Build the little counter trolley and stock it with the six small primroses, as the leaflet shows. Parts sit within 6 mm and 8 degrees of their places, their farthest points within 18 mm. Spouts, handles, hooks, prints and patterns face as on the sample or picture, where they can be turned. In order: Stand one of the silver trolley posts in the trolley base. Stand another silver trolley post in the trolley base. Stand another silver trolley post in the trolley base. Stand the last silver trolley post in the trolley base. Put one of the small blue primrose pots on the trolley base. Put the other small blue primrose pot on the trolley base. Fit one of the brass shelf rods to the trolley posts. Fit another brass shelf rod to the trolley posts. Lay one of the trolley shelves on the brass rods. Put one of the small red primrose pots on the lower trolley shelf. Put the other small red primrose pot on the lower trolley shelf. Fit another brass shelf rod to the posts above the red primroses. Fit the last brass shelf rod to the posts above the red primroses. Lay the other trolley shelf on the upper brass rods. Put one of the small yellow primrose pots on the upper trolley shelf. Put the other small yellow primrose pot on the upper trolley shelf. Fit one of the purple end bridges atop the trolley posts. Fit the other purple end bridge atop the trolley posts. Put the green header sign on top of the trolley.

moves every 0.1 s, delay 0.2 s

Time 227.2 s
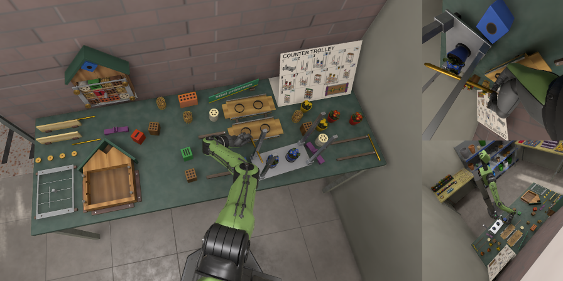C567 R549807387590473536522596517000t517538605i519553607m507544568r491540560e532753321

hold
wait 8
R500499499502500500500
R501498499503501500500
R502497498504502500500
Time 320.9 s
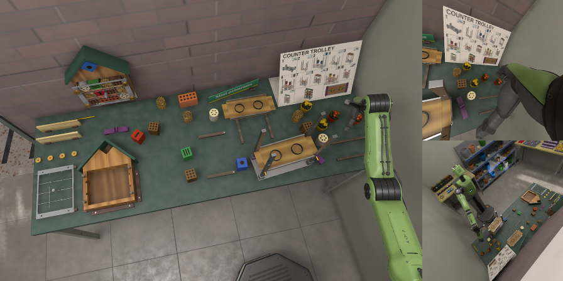C567 R640759384491597479541523588096t516475615i521619616m504620617r487620614e638728302

R500500499500500500500
hold
hold
Rt500501501i500498502m500499501r500498501
Rt500505503i501494504m501496503r500481504
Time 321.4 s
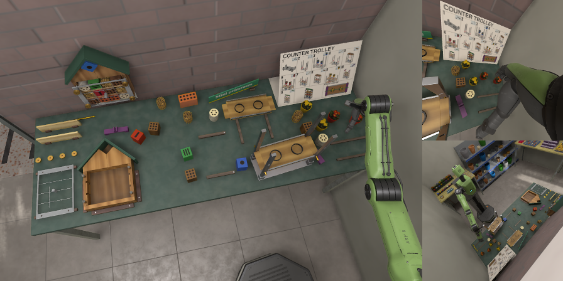C567 R641760384492597478542524588096t516475615i521619616m504620617r487620614e639728302

Rt501509506i502489507m501491506r501438493
Rt502511506i502488507m502489507r502427466
Rt500509504i502493504m501491505r502448450
Rt499505502r502482462
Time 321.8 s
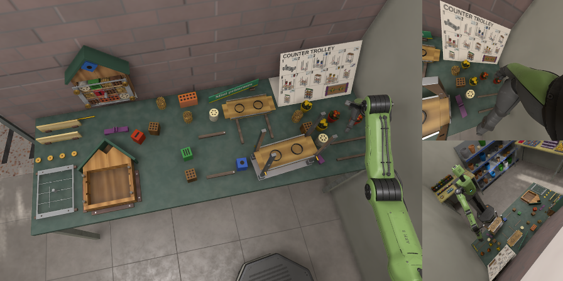C567 R641760384492597478542524588096t516483621i523609623m505611623r488558605e639728302

hold
Rr501500495
Rr500500498 B501500500
B506500499
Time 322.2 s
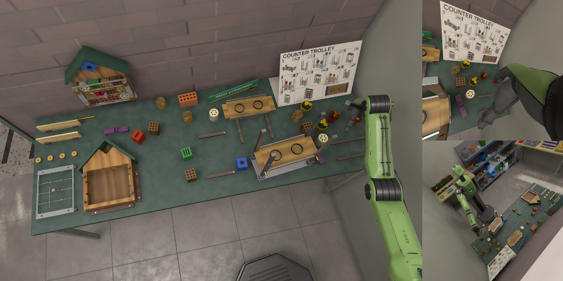C567 R641760384492597478542524588096t515487623i524606624m506607625r490540567e639728302

B517500497
B530500495
B542500494
R498503505 B551500492
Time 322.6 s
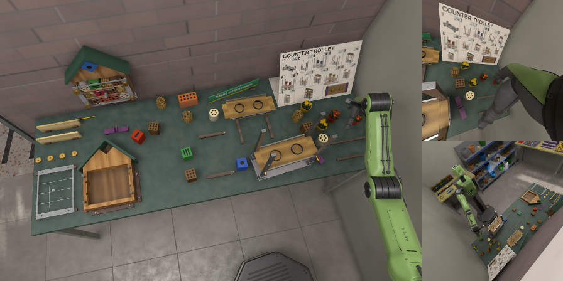C567 R641759389491597479543523587096t515487623i524606624m506607625r490540566e638728308

B558500490
B563499489
B566499488
B565499489
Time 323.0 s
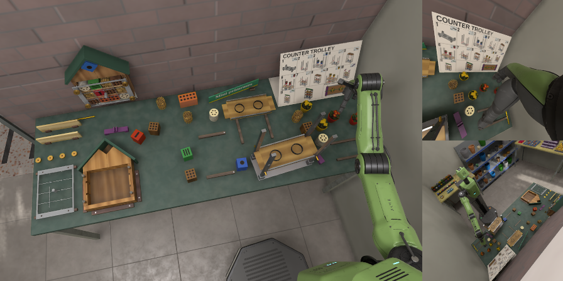C567 R639760411491597478545523586096t515487623i524606624m506607625r490540566e634728330

B562500490
B557500490
B550500491
B540500492
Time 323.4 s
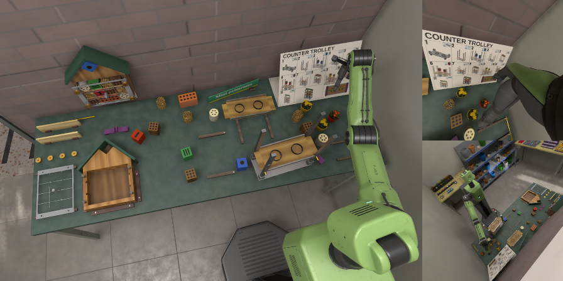C567 R637761436490597478548524585096t515487623i524606624m506607625r490540566e630728354

B528500494
B516500496
hold
hold
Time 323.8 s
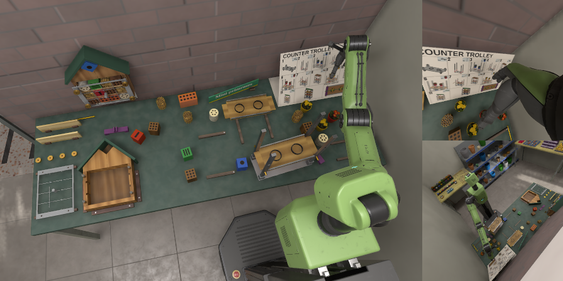C567 R638761448490597478549524584096t515488623i524606624m506607625r490540566e629728366

hold
hold
hold
hold
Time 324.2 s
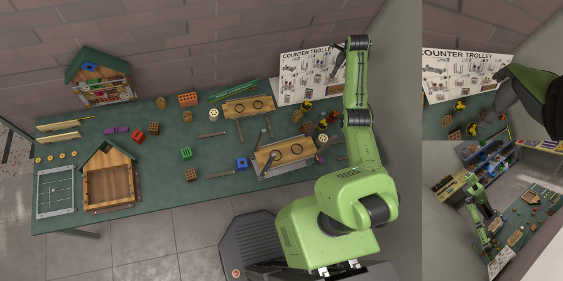C567 R638760447490597479549523584096t515487623i524606624m506607625r490540566e629728366

hold
hold
R504502499500500499500t500507501i500493501m500492500
R509506498t500512501i500488501m500488500
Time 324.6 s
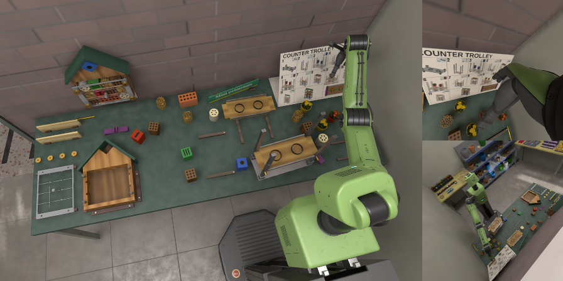C567 R638760447490597479549523584096t515487623i524606624m506607625r490540566e629728366

R517512496499500497500t500512501i500486501m500488500
R524517494499499495500t500504501i500499500m500498500
R532523491500499493500t500517501i499493501m500492500r500500498
R536527489500499492500t500504500i500497500m500495500r501500500
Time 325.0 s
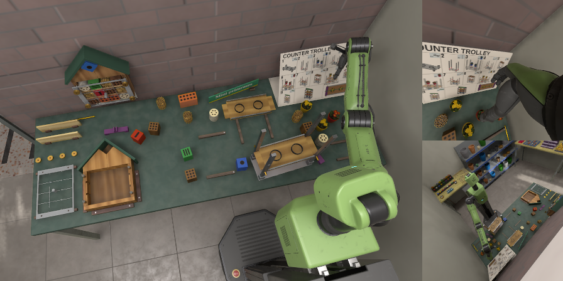C567 R645765445494597478550522584079t515500625i524593626m506594625r490540566e632731364

R536531487500499492500t500500499i500497499r500500501
R534534486501500492500t500497499i500502499m500498500r500500501
R530537484503501492500t500515499i500494500m500491499r500500498
R524540483505501493500t499500500i500499500m501500500r500500499
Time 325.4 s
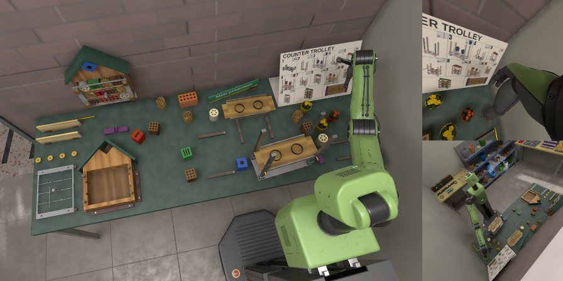C567 R660778440505597478551516584070t515504625i524590625m506589625r490540566e640740357

R515544482507502495500t500496500r500500501
R506545481508502497500r500500501
R497543481509503500500m500502500
R489539482509503503500
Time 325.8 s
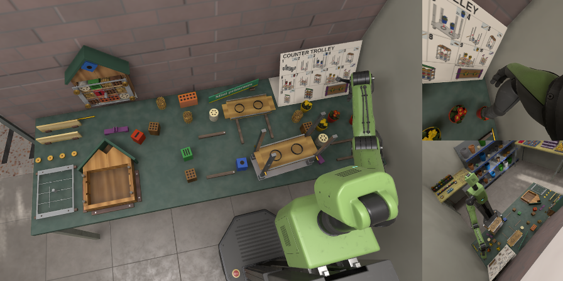C567 R667794434512598485554506584067t515506625i524589625m507588625r490540566e644750348

R485532485508503505500
R486524488507503505500
R489515492504502504500
R492509496502501503500
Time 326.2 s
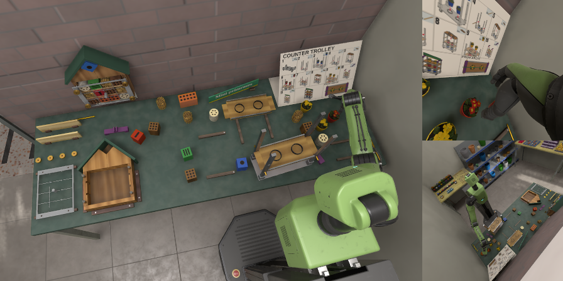C567 R663809427508600497558498582070t515505625i524589625m507589625r490540566e647761335

hold
hold
R500500500500500500500
hold
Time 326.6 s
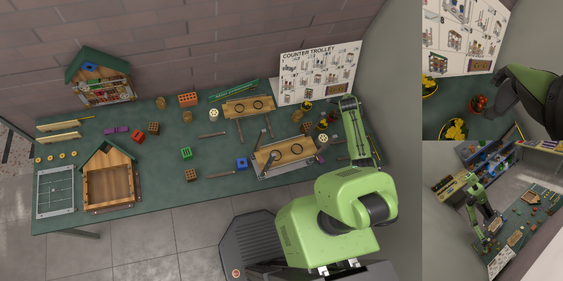C567 R660813426505600501559497581070t515505625i524589625m507589625r490540566e647764331

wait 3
R500505500
R500513499500500501500
R500524499499499501500
R501531500499499502500
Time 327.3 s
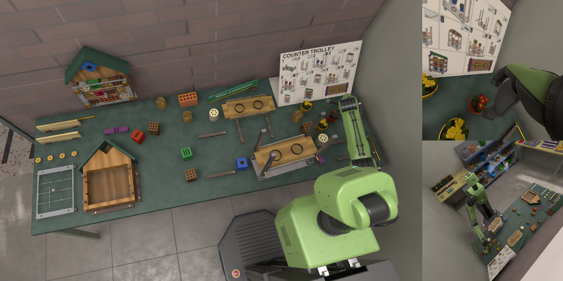C567 R660815425504600500559497581070t515505625i524589625m507589625r490540566e646764331

R501531500500499502500
R501525500500499501500
R501519500500498501500
R500515500
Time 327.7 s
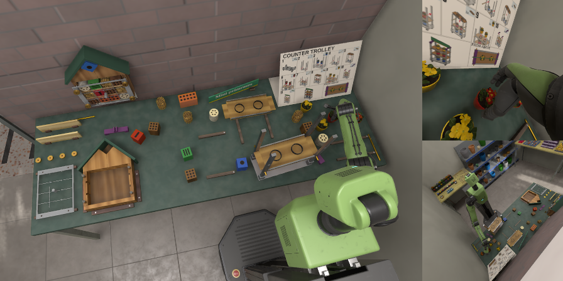C567 R660827425502600499558499582070t515505625i524589625m507589625r490540566e644764332

R500513499
R500510500500499501500
hold
R500501500
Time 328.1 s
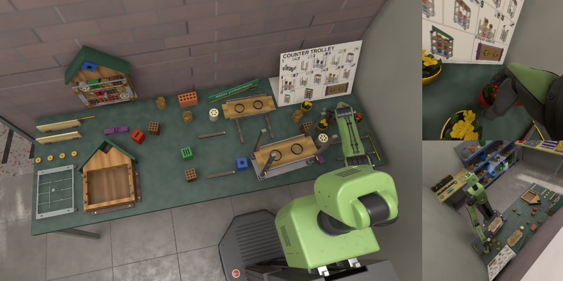C567 R661833425501600499556500583070t515505625i524589625m507589625r490540566e642764334

hold
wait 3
Rt500504500i500494500m500495500
hold
Rt500504500i500495500m500495500
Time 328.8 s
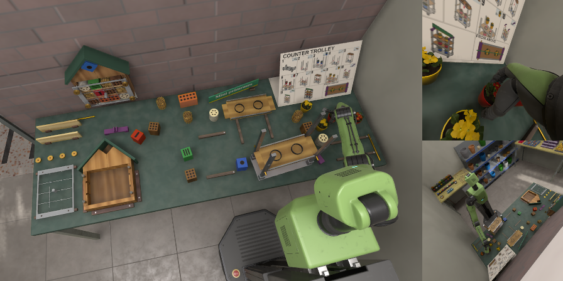C567 R660834425500600500556500583068t515505625i524588625m507588625r490540566e641764334

Rt500504500i500495500m500495500
Ri500495500m500495500
Rt500504500i500495500m500495500
Rt500504500i500495500m500495500
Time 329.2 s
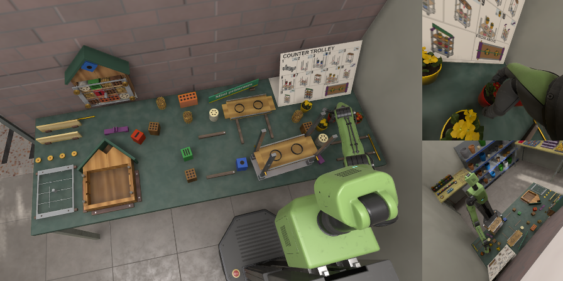C567 R660834425500600500556500583055t515510625i524580625m507581625r490540566e641764334

Rt500504500i500495500m500495500
Rt500504500i500495500m500495500
Rt500499500i500501500m500495500
Ri500501500m500498500
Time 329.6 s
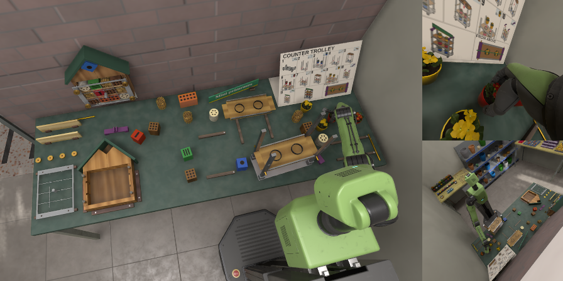C567 R661834425500600500556500583047t515513625i524575625m506575625r490540566e641764334

Rt500505500i500497500
Rt500511499i500494499m500498499r500500497
Rt500513498m500496498
Ri499494499m500495498r500500497
Rm500494499r500500497
Ri499493499r500500497
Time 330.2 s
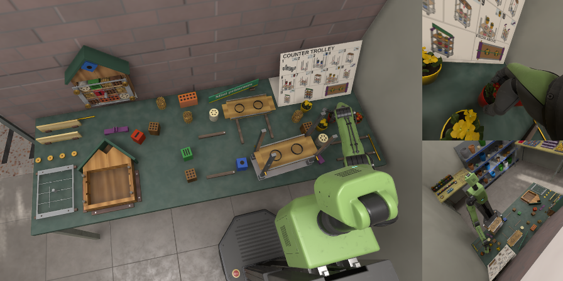C567 R661834425500600499556500583045t515515624i524575625m507574625r490540563e641764334

Rt501511499r500500497
hold
Ri499494499r500498499
hold
hold
